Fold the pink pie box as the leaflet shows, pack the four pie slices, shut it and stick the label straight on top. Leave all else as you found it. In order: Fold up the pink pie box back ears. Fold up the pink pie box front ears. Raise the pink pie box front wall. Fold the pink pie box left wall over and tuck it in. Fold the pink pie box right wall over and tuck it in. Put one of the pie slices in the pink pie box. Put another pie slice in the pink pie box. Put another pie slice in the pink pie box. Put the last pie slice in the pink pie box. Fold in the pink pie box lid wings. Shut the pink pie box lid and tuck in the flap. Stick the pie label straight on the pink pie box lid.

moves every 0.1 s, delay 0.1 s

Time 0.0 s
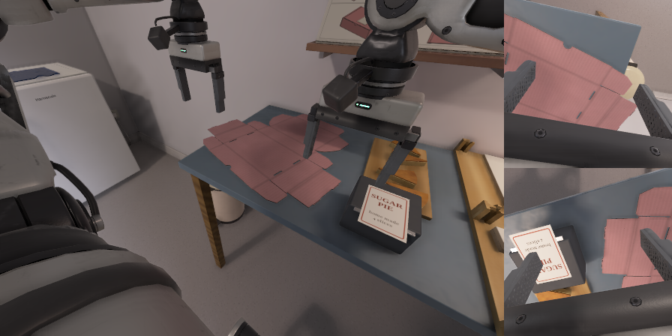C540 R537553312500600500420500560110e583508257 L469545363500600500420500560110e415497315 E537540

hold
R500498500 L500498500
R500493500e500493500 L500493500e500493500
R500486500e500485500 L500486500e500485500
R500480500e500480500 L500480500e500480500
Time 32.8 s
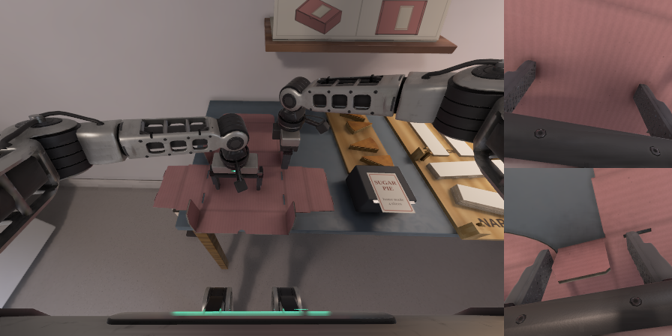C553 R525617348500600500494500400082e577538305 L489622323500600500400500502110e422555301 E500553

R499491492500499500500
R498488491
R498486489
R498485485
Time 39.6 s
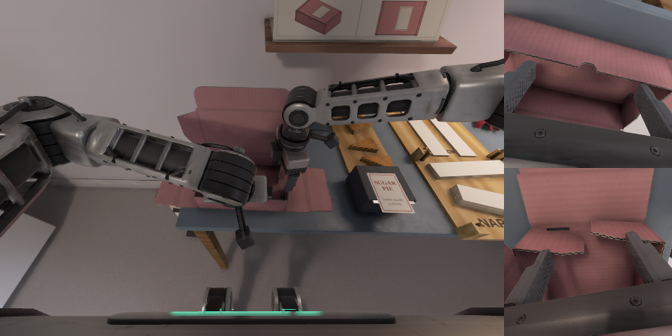C553 R521609324500600499514499401081e587532302 L489602306500593537400500501110e422549303 E500553

L485499508497500500500e482495493
hold
hold
hold
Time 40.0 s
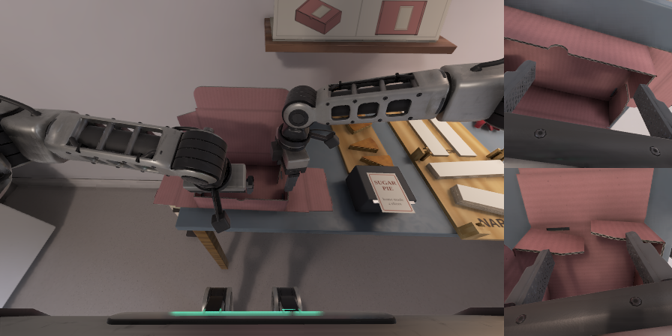C553 R521609324500600499514499401081e586532302 L482601309501594533400500501110e410546299 E500553

hold
hold
L500502502
hold
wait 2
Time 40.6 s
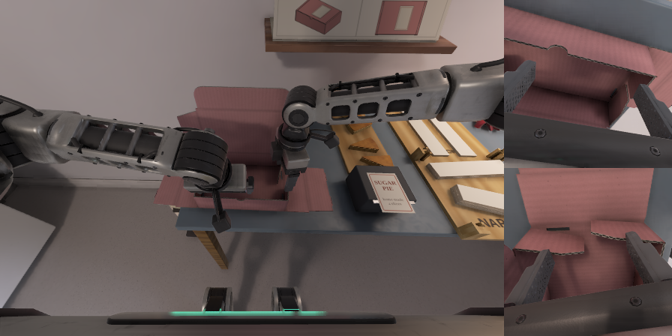C553 R521609324500600499514499401081e587532302 L482602309500594533400500501110e411546299 E500553

L480500510496500500460
L460500519493501501460
L451500522492501500460
L452501521492501500460
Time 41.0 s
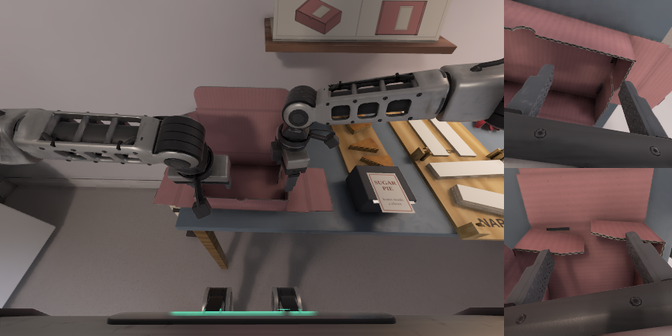C553 R522609324500600499514499401081e587532302 L471602314500596527400500502064e402544295 E500553

L452504520492501500460
L452509518492501500466
L452516514491501501500e480495478
L453521511492501501500e484495481
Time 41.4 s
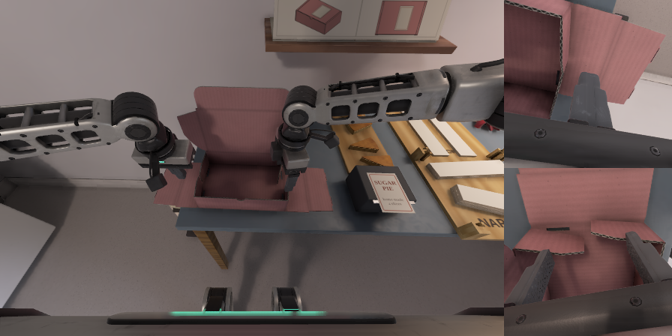C553 R521609324500600499514499401081e587532302 L450604322501599515400500503000e388540282 E500553

L453522510492501501500e487498483
L455523508492501501500
L465525507494500500500
L476527505496500500500
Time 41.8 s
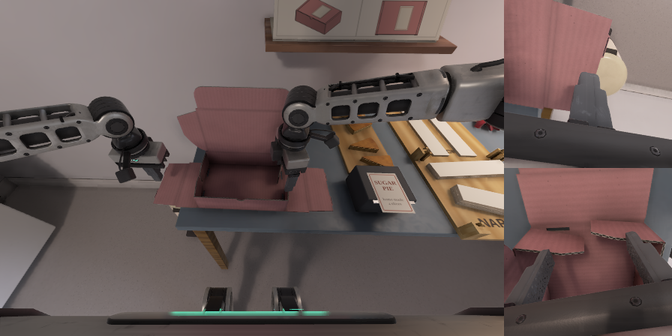C553 R521609324500600499514499401081e587532302 L431614325500600503400500504000e382539275 E500553

L487526503
L496523501
L500514501
L501505501
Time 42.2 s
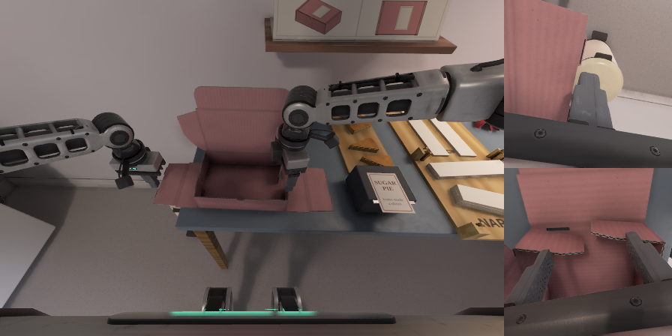C553 R521609324500600499514499401081e587532302 L426624326500600500400500504000e382543274 E500553

hold
hold
L504501501499500501500
L507500501
L507499501
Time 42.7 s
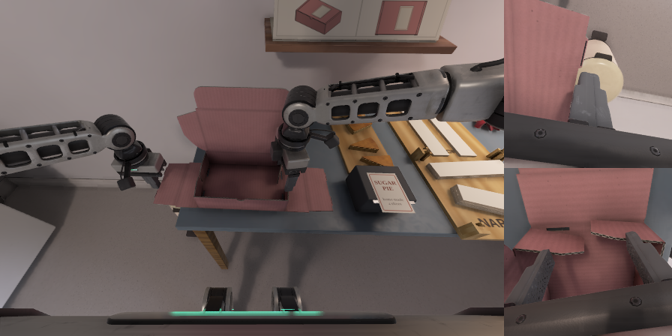C553 R521609324500600499514499401081e587532302 L427624326500600500400500504000e383544275 E500553

L506496501
L508488500
L511480500
L517475501
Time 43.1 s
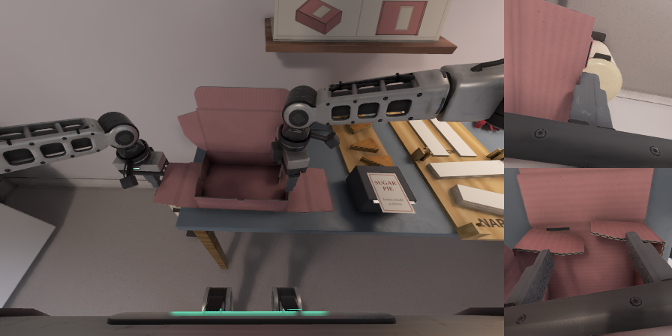C553 R522609324500600499514499401081e587532302 L428622326498600500400498504000e383543276 E500553

L519476501
L506492501
L488511502
L485526502
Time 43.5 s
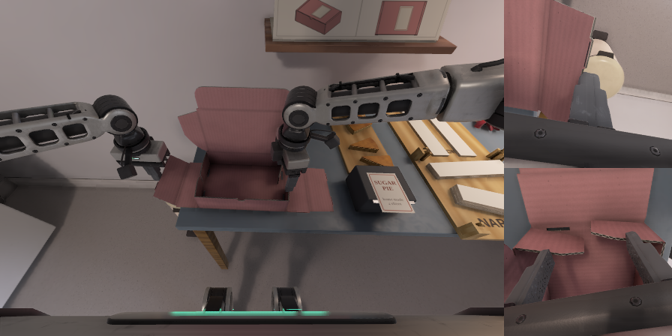C553 R522609324500600499514499401081e586532302 L431614326498600500400498504000e383541276 E500553

L491530501e501507499
L500519500e503504503
L507501501500500498500
L510487501500500491500
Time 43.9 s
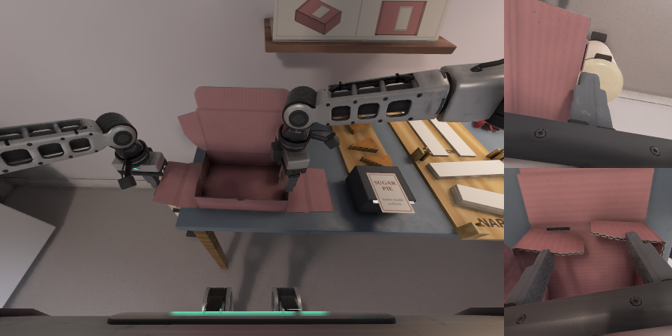C553 R522609324500600499514499401081e587532302 L427624326499600500400499504000e383543276 E500553

L513478501499500484500
L519475501499500481500
L525476501499500480500
L531486500499501479500
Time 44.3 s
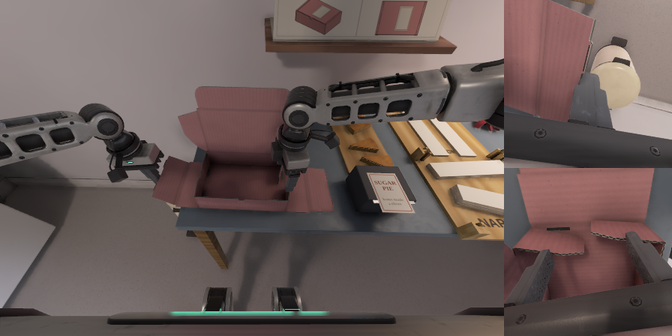C553 R522609324500600499514499401081e587532302 L432616326518598499402518504000e380541272 E500553

L532499500499500481500
L521511500
L507519501500500499500
L499525501500501508500
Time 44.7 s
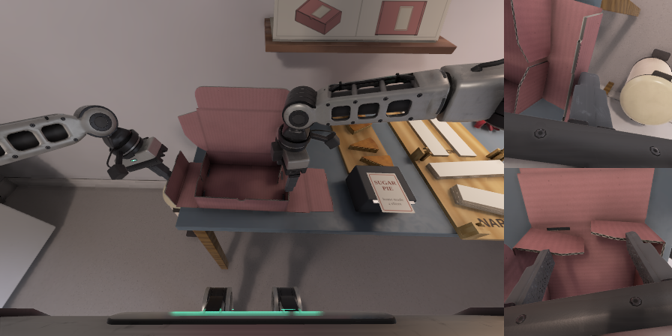C553 R522609324500600499514499401081e587532302 L443614325541591498409541504000e380543271 E500553

L498527500500500514500e510503515
L503518500501500516500
L507506501501500514500
L507499501500500509500
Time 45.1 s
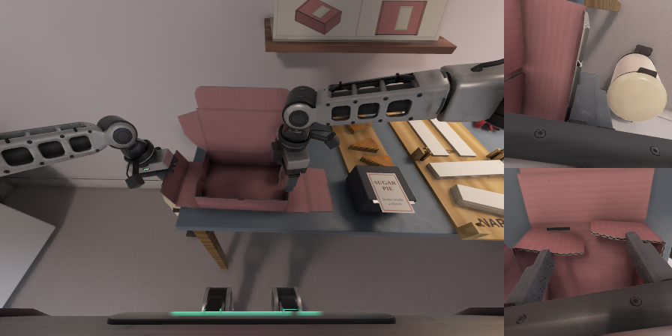C553 R522609324500600499514499401081e587532302 L442623325525597499403525505000e384545276 E500553

L507497501500500503500
L506493501500500498500
R501518495 L506489501500500494500
L508486501500500490500
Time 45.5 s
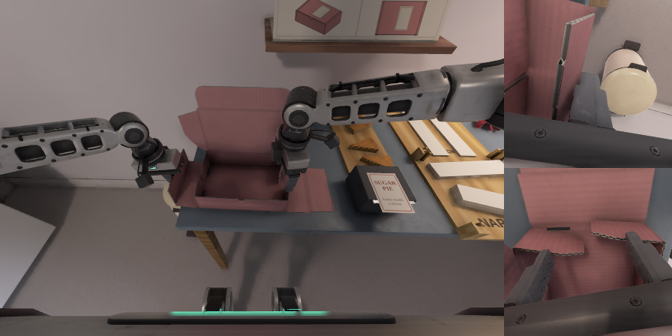C553 R522609324500600499514499401081e587532302 L444621325518598499402518504000e385545278 E500553

L510485501499500487500
L513484501499500486500
L516484501499500488500
L520485500500500490500
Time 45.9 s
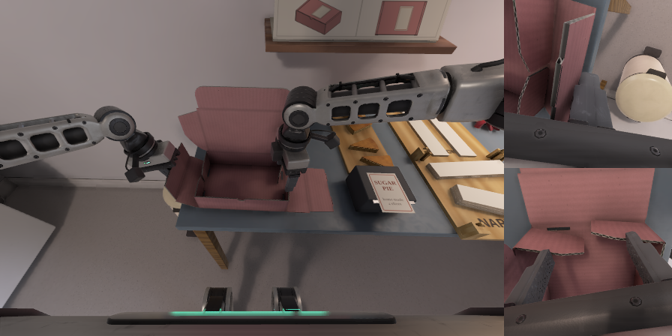C553 R522609324500600499514499401081e587532302 L447615325534594498406534504000e383544275 E500553

L521488500500500492500
L514493501500500495500
hold
L501500501
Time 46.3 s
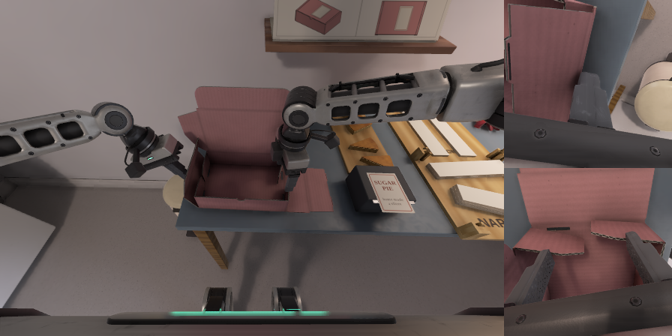C553 R522609324500600499514499401081e587532302 L454610325544590498410544504000e382544274 E500553

hold
L501500501499500499540
L502493501499501499540
L504482501500501500540
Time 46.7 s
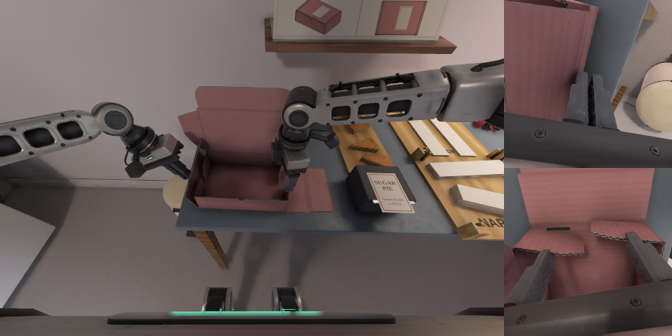C553 R522609324500600499514499401081e587532302 L455609325545589498411545504019e382544274 E500553

L511482502500500502516
L519492501500500504500
L522504500500500507500
L519512500500500511500e518499523
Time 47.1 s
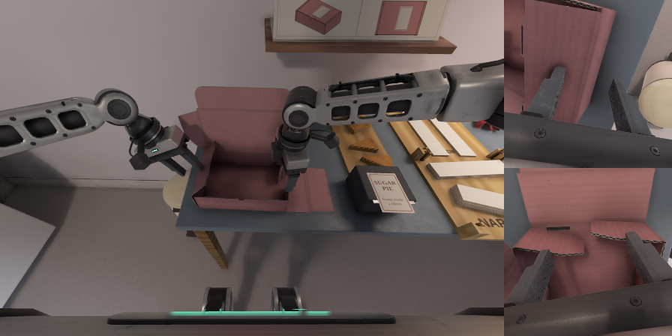C553 R522609324500600499514499401081e587532302 L460603325542591498409542505050e384542277 E500553

L516517500500500514500
L514519500501500517500
L510520500501500518500
L505521501500500519500
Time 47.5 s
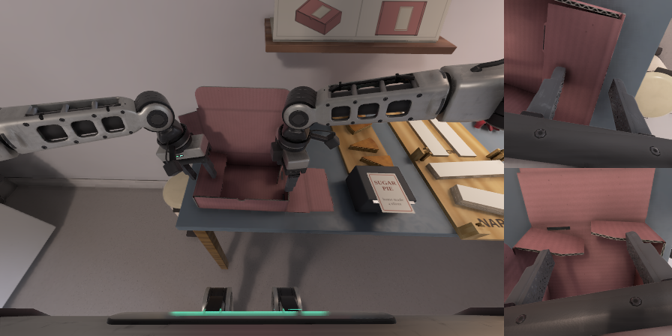C553 R522609324500600499514499401081e587532302 L467610324521598499402521505050e393543288 E500553

L496522501500500518500
L487522502501500516500
L487517501500500511500
hold
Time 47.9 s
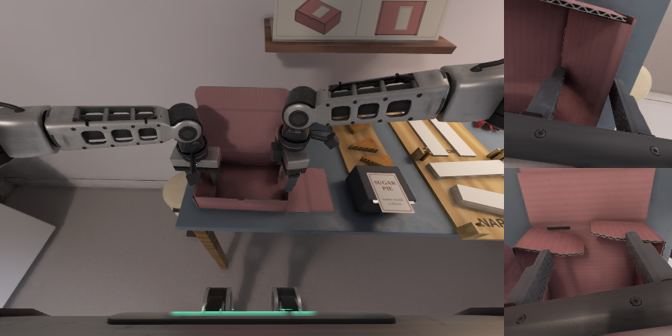C553 R521609324500600500514500401081e586532302 L464618325497600501400497505050e403544295 E500553

L498504501
hold
hold
L499503503508500499460
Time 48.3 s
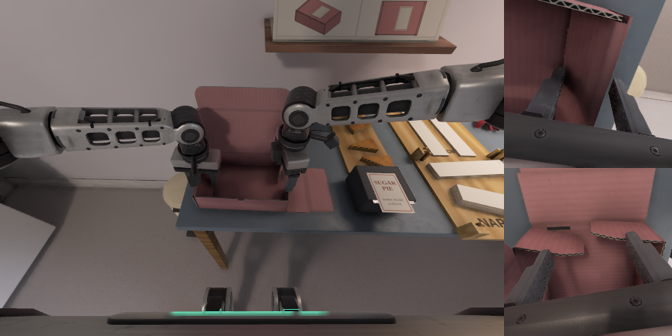C553 R522609324500600500514500401081e587532302 L464619325495600500400495505050e404545296 E500553

L499503505516500498460
L499501507519500497468
L501501507520500496500e487501490
L502501507520500497500
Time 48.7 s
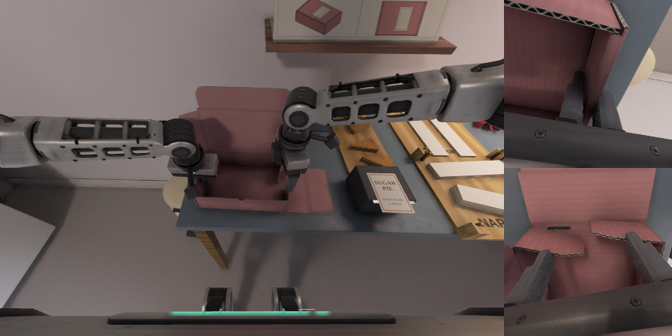C553 R522609324500600500514500401081e587532302 L463619326499598522400498505010e400545293 E500553

L502501507520500497500
L502501506521499497500
L502500506521499497500
L502500506520500496500
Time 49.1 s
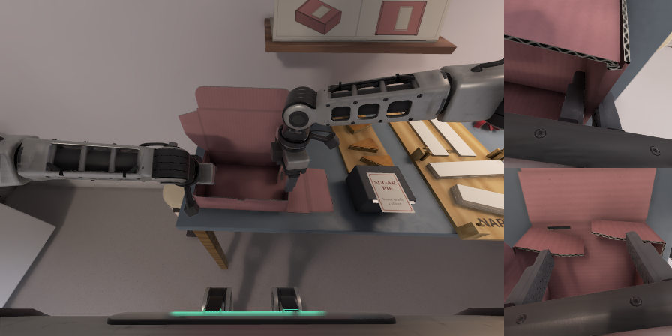C553 R522609324500600500514500401081e587532302 L463618329503587549400501504010e395547288 E500553

L502499506518500497500
L501499505512501504500
L500501504506501510500e512504510
L500503503
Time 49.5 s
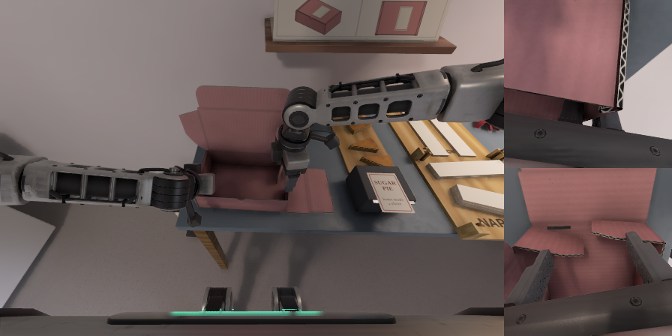C553 R522609324500600500514500401081e587532302 L463618330501575566400497505010e395553285 E500553

L501506503501499500497
L501510503501499497506
L500514502501499498500
L500517502500499500508
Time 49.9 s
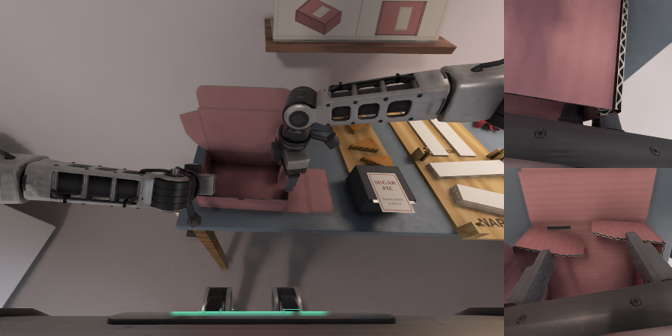C553 R522609325500600500514500401081e587532302 L464617330503574567400498506009e395552286 E500553

L500519502
hold
hold
hold
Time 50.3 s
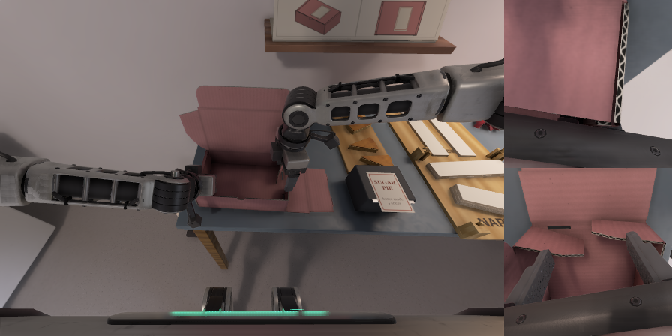C553 R522609325500600500514500401081e587532303 L464619331503574567400499506009e395553286 E500553

hold
hold
R502516496497500500460 L500514502499499501515
R502507496497500500460 L501509503499499500500
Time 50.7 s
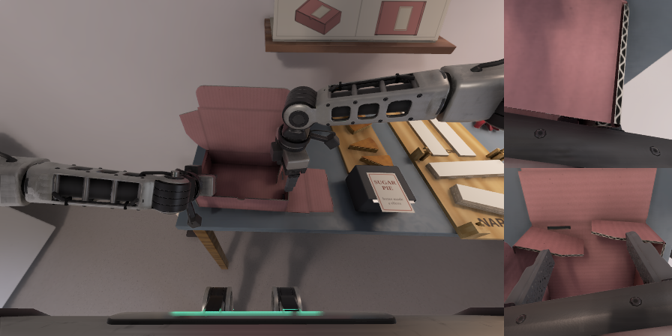C553 R522609325500600500514500401081e587532303 L464619331503574567400499506009e395553286 E500553

R503498495497501500460 L501503504499500499500
R507489496498507500460 L500497503495500500500
R515485499499515500463 L499490500490499501500
R517491498500519500500 L500475498487499501500e500475508
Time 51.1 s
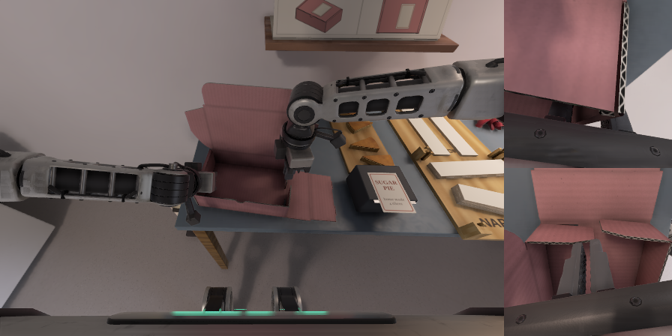C553 R524605322500600498506498400000e589530300 L464617330504579561400500507024e394551285 E500553

R516501498500520500500 L501465497485500501500e498469508
R515505498500520500500 L505463496484500501500e502471510
R515506499500520500500 L512469495483500501500
R514506499500519500500 L528485494483500501500
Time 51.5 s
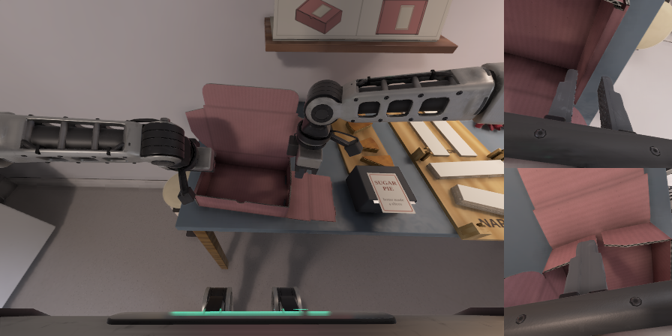C553 R531605322499600498476498403000e595530297 L465604328503591542400500506024e394540289 E500553

R514506498500519500500 L540504492483500501500
R515506498500520500500 L536521492483500501500
R515505498500520499500e509500493 L525531493484500501500
R514505499500519499500e509498493 L513537494485500501500
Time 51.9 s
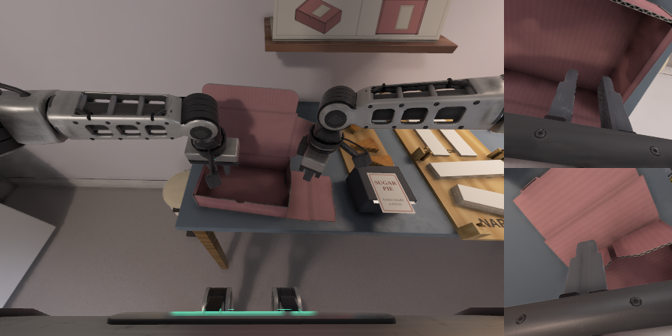C553 R537607321499600499448498414000e600531293 L479607325501598517400500506024e408540299 E500553

R514505499500519500500 L506538495486500501500
R514505498500520500500 L502532497491500500500
R514505498500520500500 L501524499496500500500
R514505498500519500500 L500518500
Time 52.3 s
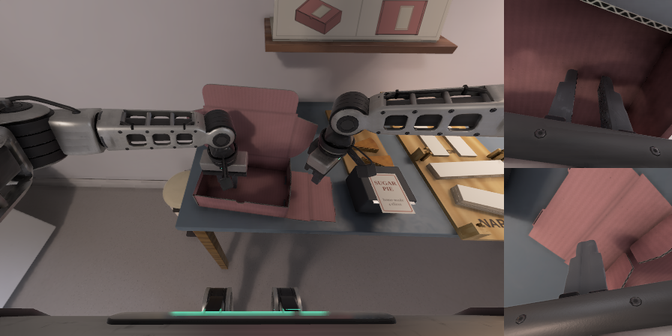C553 R544609320499600499426499433000e604531290 L482621324500600500400500506024e416548300 E500553

R515505499500519499500 L500514500
R515506499500520499500 L499514499e502503500
R514506500500520500500
R514506499500519500500
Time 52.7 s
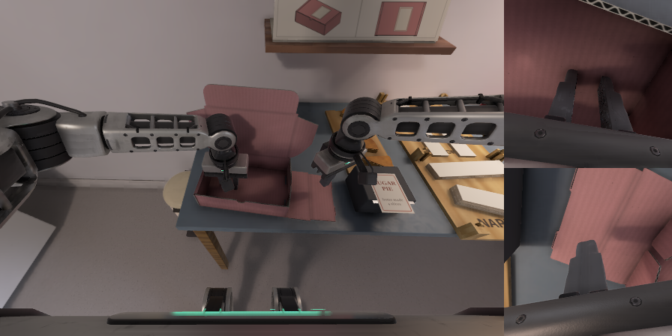C553 R550612320500600499409499458000e608533286 L483623324500600501400500506024e417550301 E500553

R514505499500519500500
R514506500500520500500
R514507500500520500500e507498492
R514512500500518499500e505500494
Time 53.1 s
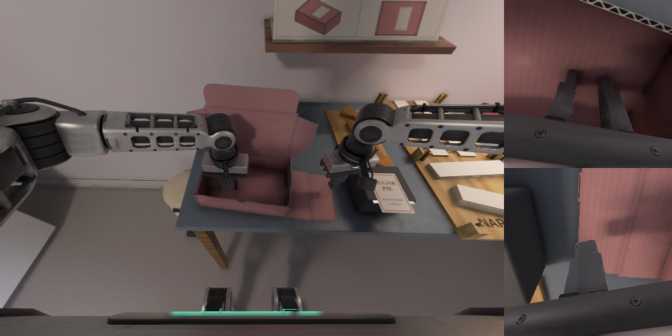C553 R556614319499600500401499487000e612534282 L483623324500600501400500506024e417549301 E500553

R513516500500516499500
R508522500500510500500
R503523501500504500500
R500515501
